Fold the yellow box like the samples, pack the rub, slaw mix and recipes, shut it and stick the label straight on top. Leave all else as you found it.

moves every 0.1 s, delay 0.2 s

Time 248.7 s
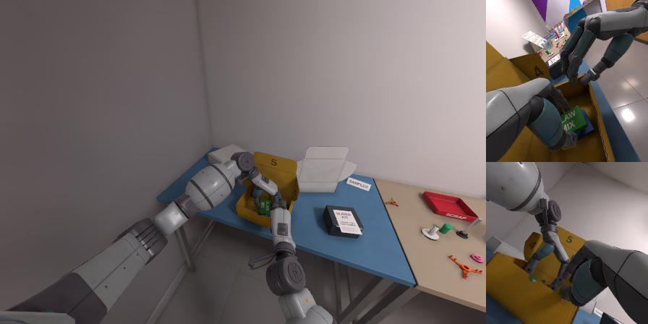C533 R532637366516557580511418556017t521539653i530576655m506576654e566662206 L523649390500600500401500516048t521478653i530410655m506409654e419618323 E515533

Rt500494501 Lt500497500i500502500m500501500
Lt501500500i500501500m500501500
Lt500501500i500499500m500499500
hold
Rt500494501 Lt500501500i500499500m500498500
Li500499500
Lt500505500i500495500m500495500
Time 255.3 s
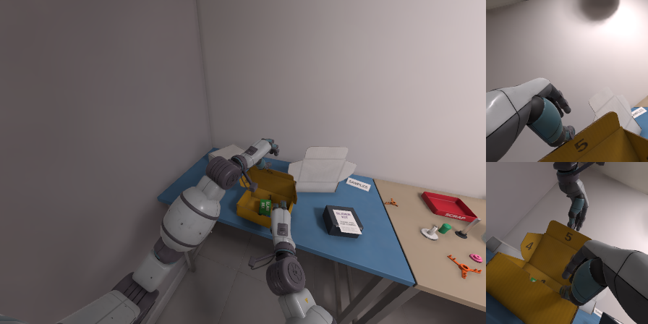C533 R532638367516557581511418556016t521540653i530576655m506576654e566662207 L525589397551564558458577452032t522466653i530413655m506413655e417644295 E515533

Lt499508500
hold
Rt500492501 Lt499504500
L499507499503500497500t499502500
L496513493507500494500t499501500
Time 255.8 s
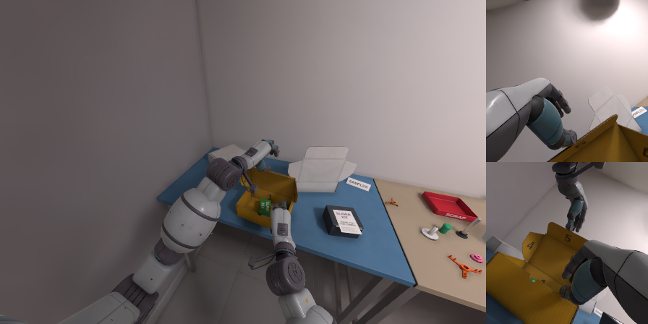C533 R532638366516557580511418556016t521540653i530576655m506576654e566662207 L525590397551564558458577452042t522475654i530413655m506413655e417644294 E515533

L494520489509500493500t499500500
L494523490509500493500
L496524495507500493500t501500500
L498526498506500494500t500501500
L500525501505500495500t500502500
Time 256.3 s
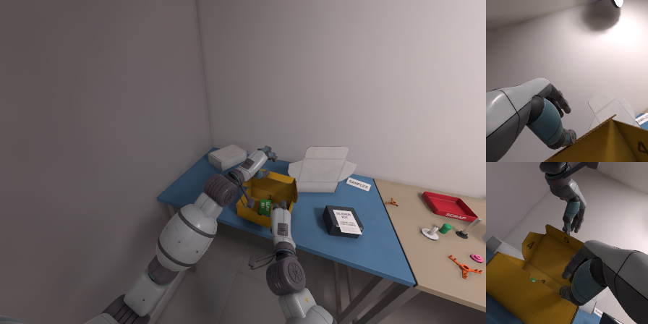C533 R532637366516557581511418556016t521540653i530576655m506576654e566662207 L523596393556552564465585461039t521472653i530413655m506413655e414649282 E515533

L502526504504500497500
L503520506t500505501
L503513505t500507502
Lt500508502
Lt500510502
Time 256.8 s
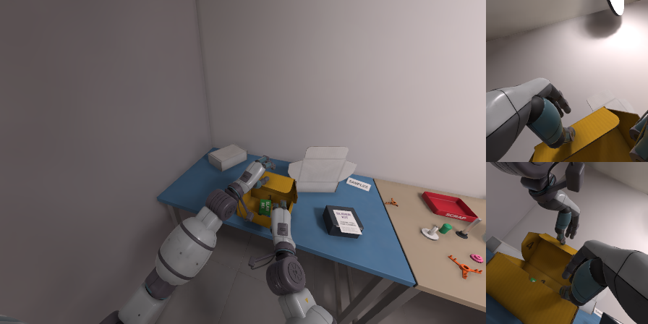C533 R532637366516557581511418556016t521540653i530576655m506576654e566662207 L523605394559545567470589466033t521467652i530413655m506413655e412652274 E515533

hold
Rt500493502 Lt501511501
hold
Lt501509501
hold
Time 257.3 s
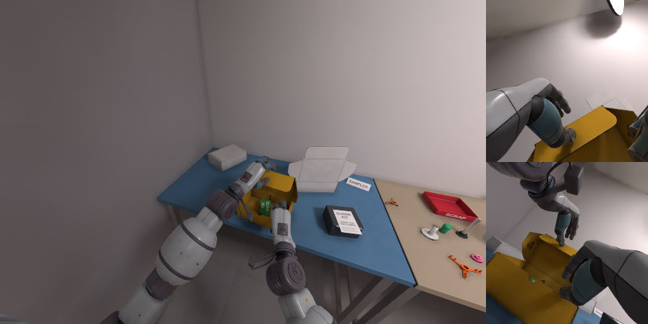C533 R532637366516557581511418556016t521540653i530576655m506576654e566662207 L523605394559545567470589466037t521470653i530413655m506413655e412652274 E515533

hold
hold
Lt500505501
Rt500493501 Lt499504501e509504495
Lt499503500e518508490
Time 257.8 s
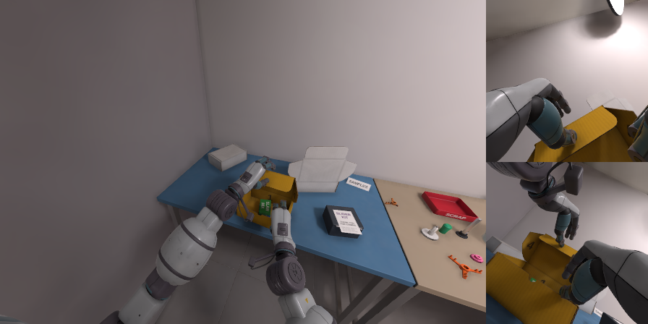C533 R532637366516557580511418556016t521540654i530576655m506576654e566662207 L523605394559545567470589466040t522474654i530413655m506413655e412652274 E515533

L501502502e524510487
Lt499502500e526510487
Le529510486
Le531510486
Rt500493501 Lt500502500e529508487
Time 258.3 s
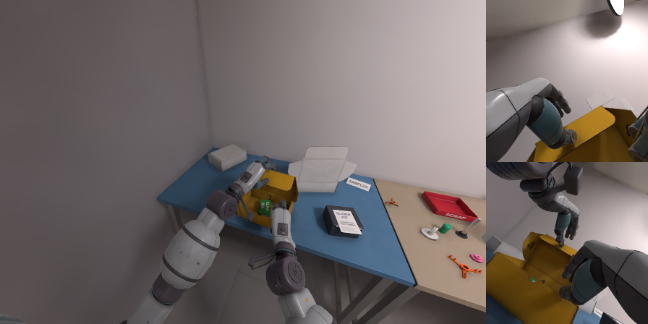C533 R532638366516557580511418556016t521539654i530576655m506576654e566662207 L523605394559545567470589466040t521473654i530413655m506413655e420656270 E515533

hold
hold
hold
R500497501t500492501i500501500m500501500 L500491499499500501500t500504500i500499500m500499500e504500504
R500492500t500488500i500505500m500505500 L500480498498500502500t500508500i500495500m500496500e505498510
